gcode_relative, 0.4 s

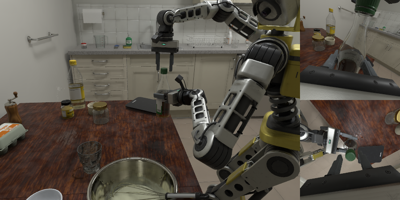R 440 115 1047, 0 0 -100, 96 26 0, 48. L 452 112 921, 95 -24 -18, -24 -97 0, 64. Camera -11 911 1261, 51 -77 -38, -83 -56 1

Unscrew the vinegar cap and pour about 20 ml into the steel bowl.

T1 G91 G1 X0.0 Y0.4 Z-4.8
T2 G91 G1 X0.0 Y0.0 Z0.0 A0.0 B0.0 C0.0 S54.3
